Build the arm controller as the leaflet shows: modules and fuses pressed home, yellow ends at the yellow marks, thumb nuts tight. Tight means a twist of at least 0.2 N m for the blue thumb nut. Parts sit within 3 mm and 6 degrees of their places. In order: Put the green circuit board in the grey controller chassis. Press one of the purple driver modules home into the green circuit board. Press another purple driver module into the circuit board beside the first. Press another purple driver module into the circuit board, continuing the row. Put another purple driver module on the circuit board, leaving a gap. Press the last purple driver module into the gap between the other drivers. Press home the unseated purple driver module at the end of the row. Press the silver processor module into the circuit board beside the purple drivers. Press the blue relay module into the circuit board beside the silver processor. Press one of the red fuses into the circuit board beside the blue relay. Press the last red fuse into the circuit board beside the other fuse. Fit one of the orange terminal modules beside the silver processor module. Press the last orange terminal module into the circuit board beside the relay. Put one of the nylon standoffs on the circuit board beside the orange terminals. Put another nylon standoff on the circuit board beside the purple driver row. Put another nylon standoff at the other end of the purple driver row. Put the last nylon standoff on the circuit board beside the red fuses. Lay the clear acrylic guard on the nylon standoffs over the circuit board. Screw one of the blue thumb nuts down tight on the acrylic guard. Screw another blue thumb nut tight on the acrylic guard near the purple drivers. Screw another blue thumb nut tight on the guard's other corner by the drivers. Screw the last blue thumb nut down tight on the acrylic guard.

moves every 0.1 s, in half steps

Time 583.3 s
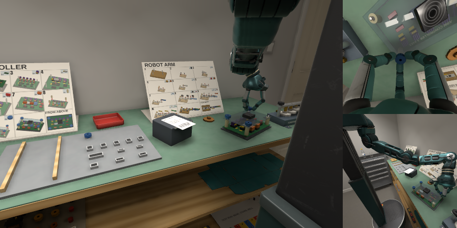C520 R596569468501600500407501538023t500481652i519511652m484509653e559509412

R496500502499460502500t500498499i502501499m499501499
R498500503500430503500i502501500
R500500500502416501500i501500500
R500500497501416498500i498499500
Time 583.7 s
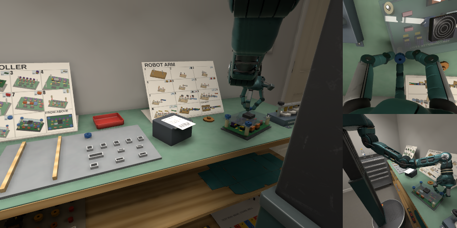C520 R595569468499600500400499495026t500478652i520512652m483510652e558520405

R500500500501416498500
R500500500500416500500
R501500498500416500500
R500500500502422501500
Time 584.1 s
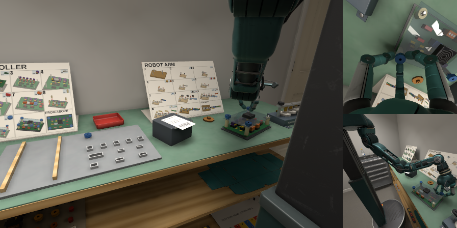C520 R595569468500600500423500437026t500479651i519511652m483510652e559529398

R502500501502450501500
R502500501
R500502500500498500500
Ri498499499
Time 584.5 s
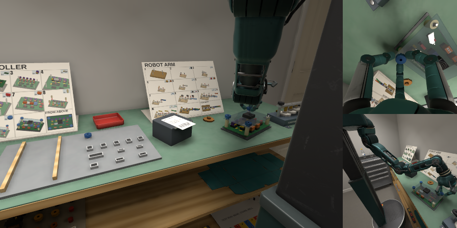C520 R595569468500600500438500421026t500479651i520511652m483510652e560530396

R500500500t500500501i500500501m501499501
R500500500500502500500t500502501i501501501m503498501
R500500500500504500500t500503501
R500502500500504500500t500504501m500500499
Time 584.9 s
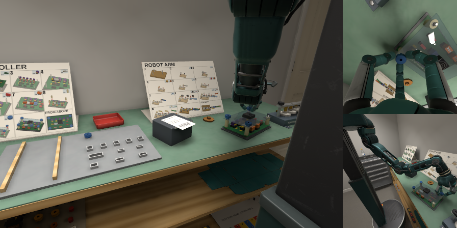C520 R595569468500600500437500422025t500480652i521512653m484509653e560530396

R500500500500504500500t500505500m499500499
R501500498500506500500t500505500
R501500498500510500500t500504498i494497498m506496498
R498502499500538500500t500507496i489494495m512493495
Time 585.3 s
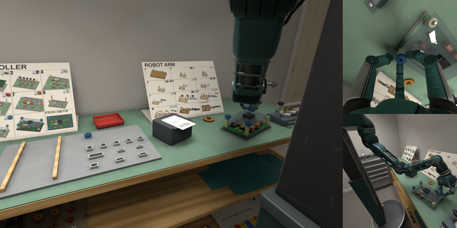C520 R595569469500600500434500425023t500483653i520512653m484509652e560530396

R498500499499568502500t500510494i485491493m516491493
R500500497499580502500i486492493m514492493
R500500497498584499500m512493494
R497500498498584499500i487492494
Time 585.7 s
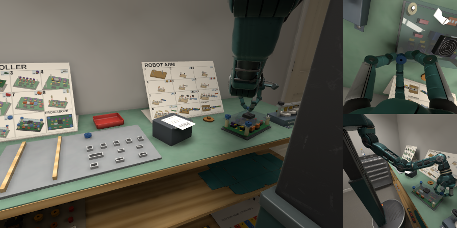C520 R596569469500600500404500472020t500484652i519511652m486508652e558525402

R497500498498584499500m513492493
R497500498498582499500
R496500499500576500500
R494498498499550502500
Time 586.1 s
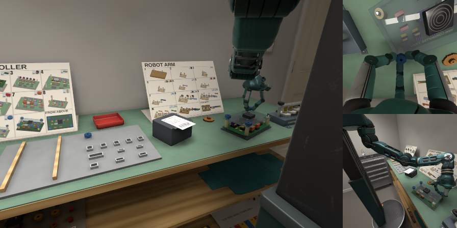C520 R596569468500600501405500531020t500483652i519511652m486508652e559511411

R494498498499520502500
Ri488491494m512492493
Ri488491494m512492493
Rt500508496i490493495m510493494
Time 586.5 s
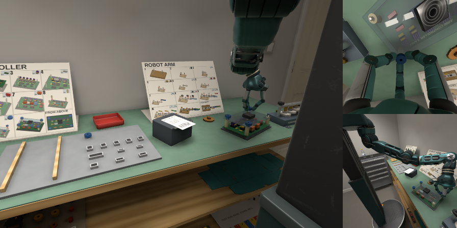C520 R596569468500600500408500540020t500483652i519511652m486508652e560508412

R493500500500498500500t500503498i496497498m504497498
R493500500500496500500t500499500i501500500m499500500
R496500499499494502500t500499500i501501500
R496500499499490502500t500499500i502501500m499501500
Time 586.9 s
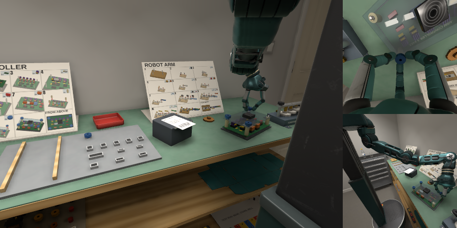C520 R596569468500600500407500537024t500481652i520512652m484509652e559509412

R496500499499464502500t500499500i502501500m499501500
R497500500500434500500t500499499i502501500m498501499
R497500500500418500500t500499499i501500500
R499500502500414500500i498499500
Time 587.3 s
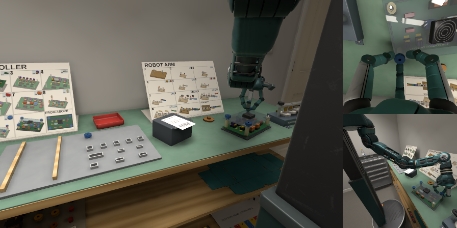C520 R595569468500600499401500489028t500478652i522513652m482510652e558520406

R500500500502414501500
R501500498502416501500
R501500498500416500500t500499500m499501501
R500500500501420498500
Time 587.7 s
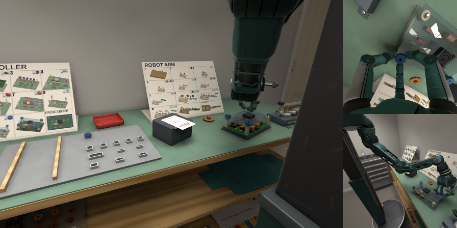C520 R595569468500600499427500432028t500478652i520512652m482511652e559529398

R502500501503448500500
R502500501502480501500
hold
hold
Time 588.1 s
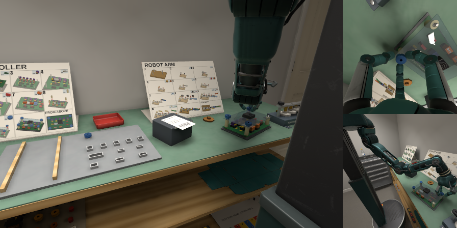C520 R595569469500600500439500421029t500478652i520512652m481511652e560530396

R500500500500502500500t500501501m502499500
R498500499500504500500t500503501m504497500
R498500499500504500500t500504500
R500500500500506500500t500505500m505497500
